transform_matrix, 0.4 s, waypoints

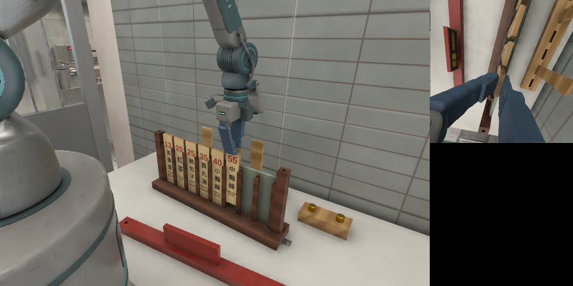R 521 50 233, 1 0 -100, 96 28 1, 8. Base. Camera 102 -425 534, 54 74 -40, 80 -60 0
matrix: -0.284 0.959 0.006 0.521 0.959 0.284 0.005 0.050 0.003 0.008 -1.000 0.233; gripper: 0.008
base: 0.000 0.000 0.000

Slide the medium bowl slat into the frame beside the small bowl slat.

matrix: -0.284 0.959 0.011 0.519 0.959 0.284 0.005 0.050 0.002 0.012 -1.000 0.205; gripper: 0.000
